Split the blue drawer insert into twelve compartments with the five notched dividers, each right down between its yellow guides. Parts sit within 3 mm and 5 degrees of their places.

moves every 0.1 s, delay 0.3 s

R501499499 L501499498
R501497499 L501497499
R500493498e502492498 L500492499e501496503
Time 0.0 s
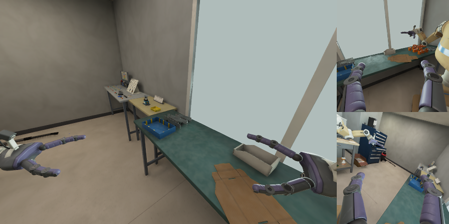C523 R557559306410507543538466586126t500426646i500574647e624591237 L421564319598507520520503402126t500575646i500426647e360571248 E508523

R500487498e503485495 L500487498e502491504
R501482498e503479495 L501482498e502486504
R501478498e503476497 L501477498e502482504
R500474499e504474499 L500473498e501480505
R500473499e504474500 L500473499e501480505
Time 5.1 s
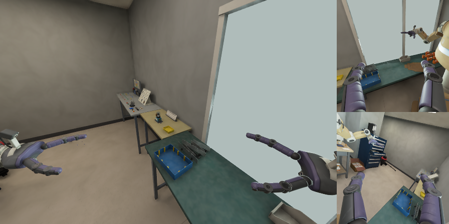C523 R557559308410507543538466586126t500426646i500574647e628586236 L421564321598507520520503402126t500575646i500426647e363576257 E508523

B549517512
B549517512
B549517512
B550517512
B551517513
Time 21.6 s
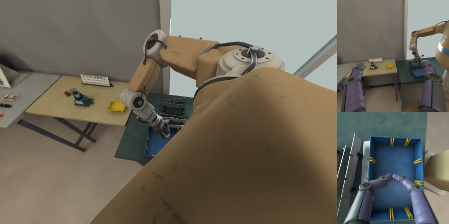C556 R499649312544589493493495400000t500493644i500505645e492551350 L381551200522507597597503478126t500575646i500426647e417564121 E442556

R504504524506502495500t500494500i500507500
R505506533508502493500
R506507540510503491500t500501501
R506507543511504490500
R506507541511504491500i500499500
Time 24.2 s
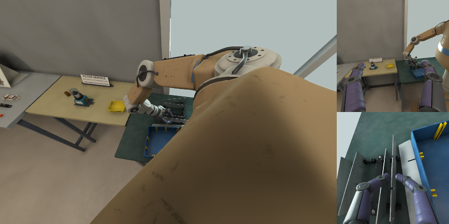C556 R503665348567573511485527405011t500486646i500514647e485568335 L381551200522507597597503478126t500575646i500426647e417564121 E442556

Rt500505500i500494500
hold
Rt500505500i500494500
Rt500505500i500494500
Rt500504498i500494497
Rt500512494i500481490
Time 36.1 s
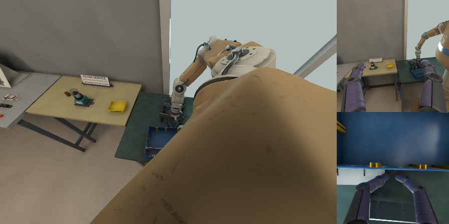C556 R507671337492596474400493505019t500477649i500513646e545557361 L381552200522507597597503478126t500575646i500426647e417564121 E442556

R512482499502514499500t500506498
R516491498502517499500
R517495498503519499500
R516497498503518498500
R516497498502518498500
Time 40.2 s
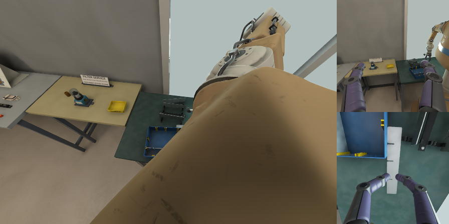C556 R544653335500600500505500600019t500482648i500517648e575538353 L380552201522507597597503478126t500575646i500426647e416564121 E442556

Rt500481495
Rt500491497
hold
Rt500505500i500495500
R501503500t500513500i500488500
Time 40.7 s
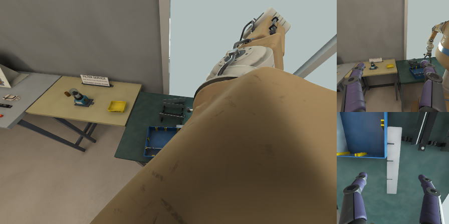C556 R544653335500600500505500600126t500427647i500572647e575538353 L380552201522507597597503478126t500575646i500426647e416564121 E442556

R502507500t500513500
R502509499t500510499i500490499
R502509500t500507500i500489500
R502508500t500505500i500489500
R503508499t500505500i500488500
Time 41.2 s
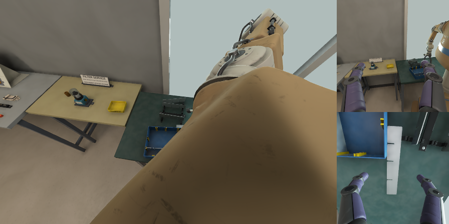C556 R544655335500600500505500600108t500437646i500562647e573540354 L380552201522507597597503478126t500575646i500426647e416564121 E442556

R502508499t500506500i500489498
R502508500t500507500i500489494
R502509499t500508500i500488489
R502509499t500508499i500494493
R502508500t500508496i500496494
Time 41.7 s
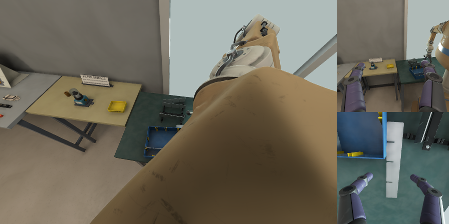C556 R545660335500600500505500600082t500447646i500545646e570543355 L380552201522507597597503478126t500575646i500426647e416564121 E442556

R502508500t500508493
R502508499500501500500t500506493
R502508499t500505493
R502508500t500503497i500499500
R502508500t500502502i500494498
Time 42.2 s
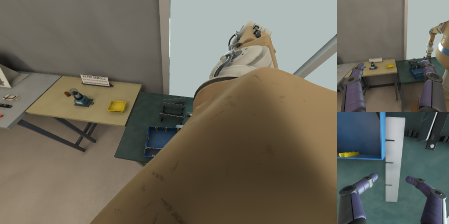C556 R545665334500600500505500600059t500460641i500535636e567547356 L380552201522507597597503478126t500575646i500426647e416564121 E442556

R501507499t500498502i500501500
R501506499t500501498i500501500
R501506499t500501496i500503501
R501506500
R502506500i500501500
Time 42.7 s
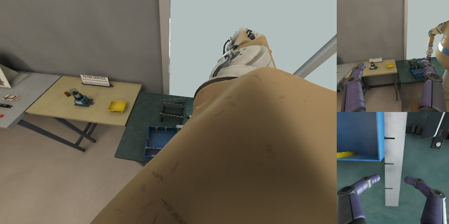C556 R546670334500600500505500600054t500463639i500533635e565551357 L380552201522507597597503478126t500575646i500426647e416564121 E442556

R501506499
R501506500
R501505500
R501505500
R501504500e501505498
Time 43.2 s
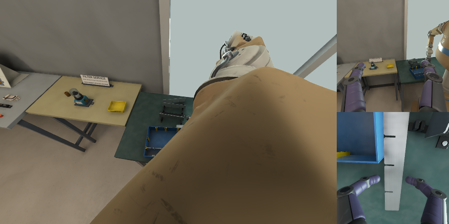C556 R546674334500600500505500600055t500464635i500535635e563554357 L380552201522507597597503478126t500575646i500426647e416564121 E442556

hold
R501500499
hold
hold
R501501500t500503497i500495495
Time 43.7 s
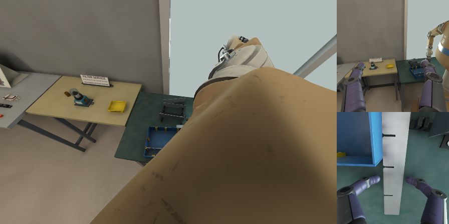C556 R546676334500600500505500600055t500464635i500535635e563556356 L380552201522507597597503478126t500575646i500426647e416564121 E442556

R501504500t500505495
R501504500
R501502500i500496499
R501501499i500495500
Rt500501500i500495500
Rt500497502i500495500
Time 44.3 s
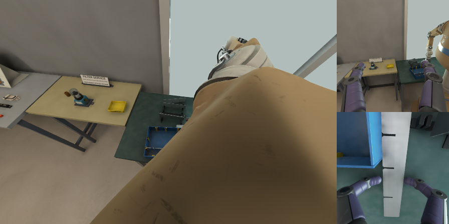C556 R546678334500600500505500600045t500469630i500530631e562557356 L380552201522507597597503478126t500575646i500426647e416564121 E442556

Rt500499501i500498499
Rt500501500i500496498
Rt500502500
Rt500503499i500495499
Rt500505498i500492498
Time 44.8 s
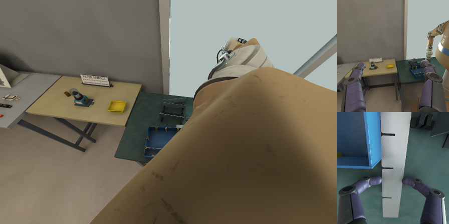C556 R546678334500600500505500600042t500469630i500526630e562557356 L380552200522507597597503478126t500575646i500426647e416564121 E442556

hold
Ri500491498
R501496500
R501493500
R500491500
R500490500
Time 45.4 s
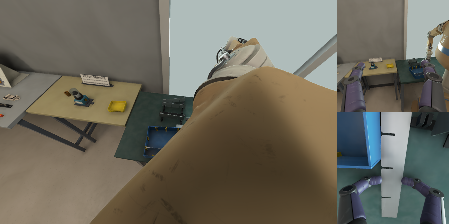C556 R546677334500600500506500600040t500470630i500525631e562557356 L380552201522507597597503478126t500575646i500426647e416564121 E442556

R501489501
R501489502
R501488502
R501485502
R501482501
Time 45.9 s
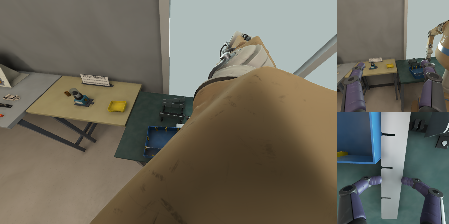C556 R546673335500600500505500600039t500470630i500525631e565552356 L380552201522507597597503478126t500575646i500426647e416564121 E442556

R501480501
R501481500
R501484499
R501490500
R501496500
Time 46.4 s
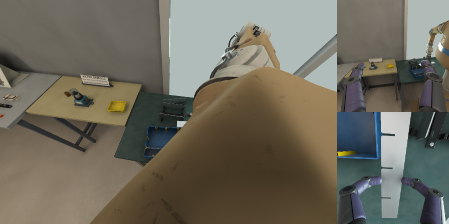C556 R546663335500600500505500600039t500469630i500525631e569545355 L380552201522507597597503478126t500575646i500426647e416564121 E442556

hold
hold
R500489499500499500500
R500480497500496500500
R499483494500491500500
R496491491500486500500
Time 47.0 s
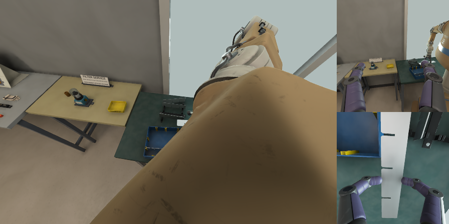C556 R546661335500600500505500600039t500469630i500525631e572542354 L380552201522507597597503478126t500575646i500426647e416564121 E442556

R495497489500483500500t500505499i500491496
R495499489500482500500
R495499489500482500500
R495499488500482500500
R496499488500483500500
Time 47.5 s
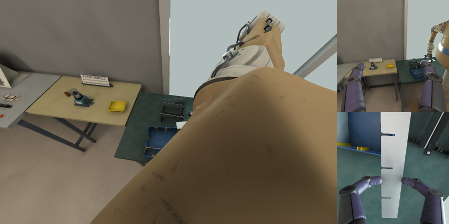C556 R543655331500600500479500598039t500469631i500525631e572541354 L380552201522507597597503478126t500575646i500426647e416564121 E442556

R496499488500483500500
R495499488500482501500
R495499489500482501500
R495499488500482500500
R495499488500482500500
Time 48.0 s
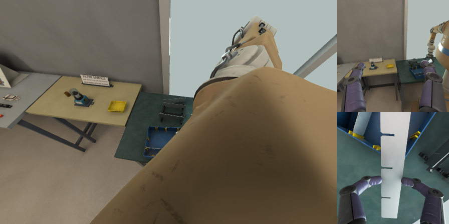C556 R541655325500600500451500587039t500469631i500525631e569544355 L380552201522507597597503478126t500575646i500426647e416564121 E442556

R495499489500483500500
R496499489500483500500
R496499488500482500500
R495499488500482500500
R495500489500483500500
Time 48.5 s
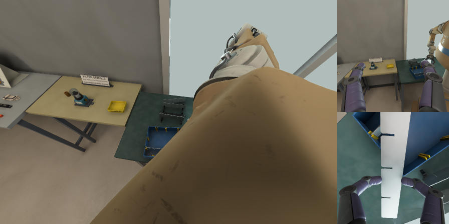C556 R537655319500600500424500565039t500469631i500525631e566549356 L380552201522507597597503478126t500575646i500426647e416564121 E442556

R495500489500483500500
R495499488500482500500e485511504
R496499489500482500500
R496499490500483500500
R497499490500485500500
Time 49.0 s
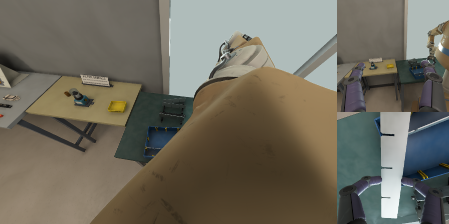C556 R534655313500600500407500536039t500469631i500525631e560556358 L380552201522507597597503478126t500575646i500426647e416564121 E442556

R497500491500487500500
R498501492500489500500
R500506495500493500500
R501510498
R501511500500499500500
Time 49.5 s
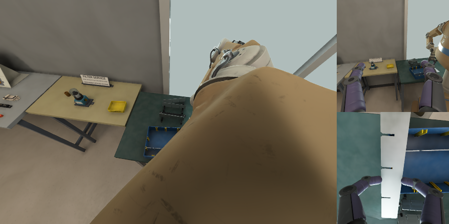C556 R531655308500600500400500508039t500469631i500525631e553562358 L380552201522507597597503478126t500575646i500426647e416564121 E442556

R502510500
R501510500
R501510500
R501508500
R501506500
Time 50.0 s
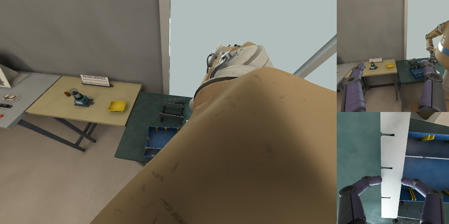C556 R531661307500600500400500503039t500469631i500525631e553565357 L380552200522507597597503478126t500575646i500426647e416564121 E442556

R501503500
hold
hold
Rt500504499i500494497
Rt500501500i500498499
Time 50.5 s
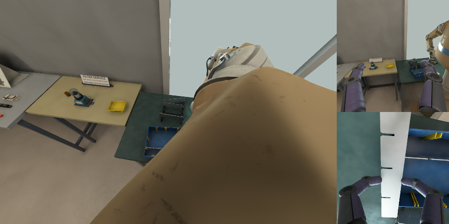C556 R531664307500600500400500503039t500469631i500525630e553566356 L380552201522507597597503478126t500575646i500426647e417564121 E442556

Rt500499501i500501500
Rt500497505i500503500
Rt500495508i500506501
R501500500t500490510i500512507
Rt500493506
Rt500498499
Rt500503496i500502502
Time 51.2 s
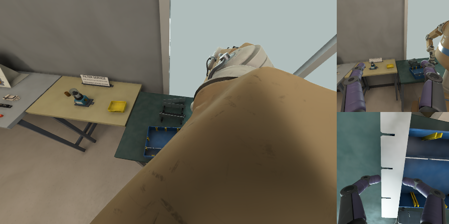C556 R531665307500600500400500503051t500463638i500530632e553566356 L380552201522507597597503478126t500575646i500426647e416564121 E442556

hold
hold
hold
hold
hold
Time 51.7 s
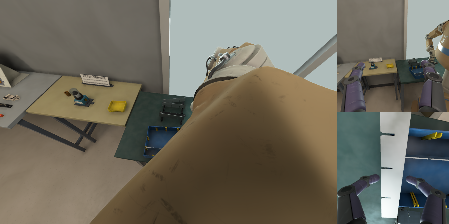C556 R531665307500600500400500503058t500463637i500537637e553566356 L380552201522507597597503478126t500575646i500426647e416564121 E442556

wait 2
R501498500
R501491500
R501483500
R501480500
R502481500
R502485500
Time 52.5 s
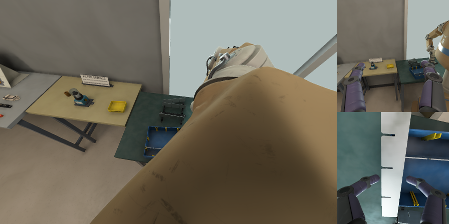C556 R531661307500600500400500503058t500463637i500537637e553565357 L380552201522507597597503478126t500575646i500426647e416564121 E442556

R502490501
hold
R502499500
hold
hold
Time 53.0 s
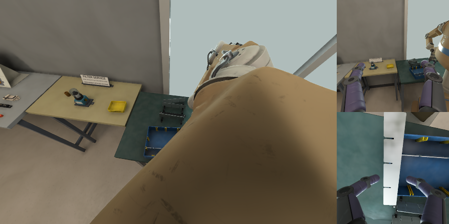C556 R531654307500600500400500503058t500463637i500537637e553562358 L380552201522507597597503478126t500575646i500426647e417564121 E442556

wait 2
Rt500495504i500505504
Rt500484509i500517509
Rt500471509i500529509
Rt500470505i500527506
Ri500516502
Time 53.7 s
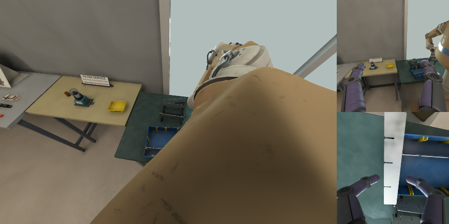C556 R531654307500600500400500503064t500460639i500540640e552562358 L380552201522507597597503478126t500575646i500426647e417564121 E442556

Ri500510499
Rt500497499
hold
Rt500499500
R502499499t500505500i500494500
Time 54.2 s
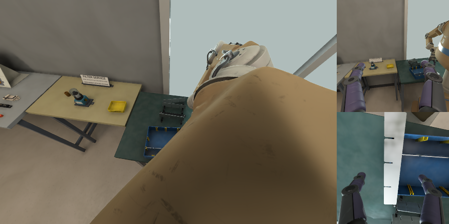C556 R531654307500600500400500503126t500426646i500572647e552562358 L380552201522507597597503478126t500575646i500426647e416564121 E442556

R503498496497500502500t500513500i500488500
R504497498496499505500i500488500
R505496500497498507500t500510500i500489500
R504495503498497508500t500507500i500489500
R503494504497497509500t500505500i500488500
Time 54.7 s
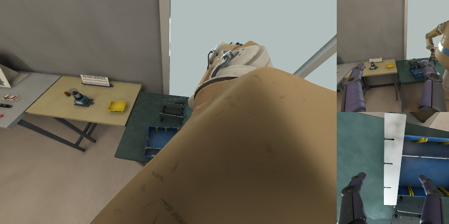C556 R532654306499600497400499503114t500434646i500565647e560559357 L381552200522507597597503478126t500575646i500426647e417564121 E442556

R503494504497497509500t500505500i500489500
R504495502497497509500t500506500i500488500
R505495501497497508500t500507500i500488500
R505495501497498508500t500508500i500488500
R505495501496498508500t500508500i500488500
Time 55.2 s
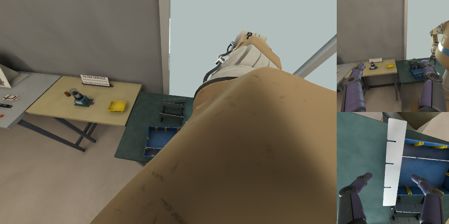C556 R533652307485599492401485498087t500445646i500548647e570549354 L380552201522507597597503478126t500575646i500426647e416564121 E442556

R504496501496497508500t500508500i500488500
R505496500497497508500t500508500i500488500
R505495500497498508500t500509500i500488500
R505495500496498508500t500512500i500487500
R505496500496497507500t500512500i500489500
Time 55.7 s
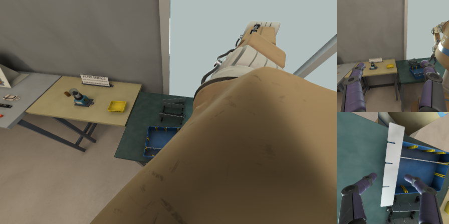C556 R535649307470594484405469494055t500458646i500529647e574542353 L380552201522507597597503478126t500575646i500426647e416564121 E442556

R505496500497497507500t500512500i500494500
R504495500497498508500t500512500i500496500
R504495500496498508500t500512500
R505496500496498507500t500502499i500494498
R505496500496497507500t500504498i500490496
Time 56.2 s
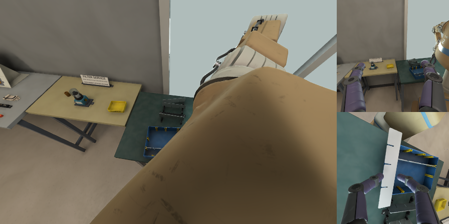C556 R536647307459588477410457492026t500474646i500516647e575538353 L380552201522507597597503478126t500575646i500426647e416564121 E442556

R504496500497497508500t500502499i500498499
R504496500497498508500t500506499i500496499
R505495500496498507500t500508499i500494498
R505495500496498507500t500506498
R505496500497497508500t500499501i500506502
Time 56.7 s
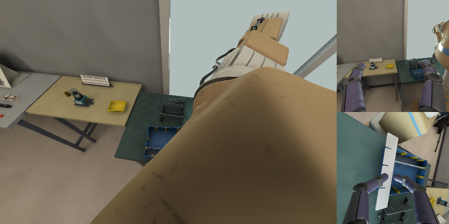C556 R538645307448580469418444492010t500483645i500510645e575538352 L380552201522507597597503478126t500575646i500426647e416564121 E442556

R504496500497497508500t500496502
R504496500497498507500i500509503
R504496500497498507500
R504496500496497508500
R504496500496497508500
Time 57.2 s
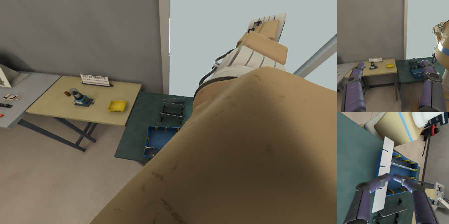C556 R540642307440570461427432492010t500486645i500512646e575540352 L380551201522507597597503478126t500575646i500426647e416564121 E442556

R504496500497498507500
R504496500497498507500
R504496500496498508500
R504496500496497508500
R504496500497497507500
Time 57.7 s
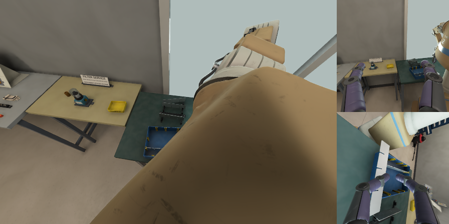C556 R541640307433558454437423494013t500485646i500514646e574546352 L380551201522507597597503478126t500575646i500426647e416564121 E442556

R504496500497498507500
R504496500497498508500
R504496500496498508500
R503495500496498508500
R503495499497498508500
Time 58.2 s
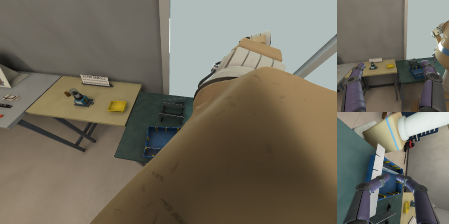C556 R543638307428545447449414497013t500485646i500514646e574554351 L380551201522507597597503478126t500575646i500426647e416564121 E442556

R503496499497498507500e507515488
R503496499497498507500e509514486
R503497499497498505500e508512488
R502498499498499504500
hold
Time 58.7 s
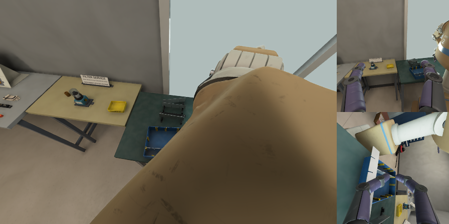C556 R544636307425531441461408500013t500485646i500514646e576563345 L380552201522507597597503478126t500575646i500426647e416564121 E442556

hold
hold
R501510499
R501522499e507520480
R501529499e509523473
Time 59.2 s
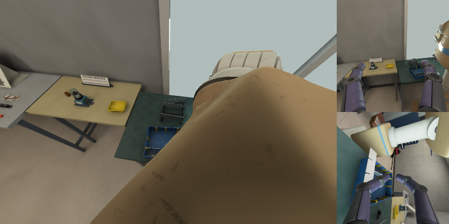C556 R545635307425526439466406502013t500485646i500514646e578566342 L380552201522507597597503478126t500575646i500426647e416564121 E442556

R501532500e507524471
R501533501e501525473
R500533501e493528474
R497529502e487527479
R493523502e485522487
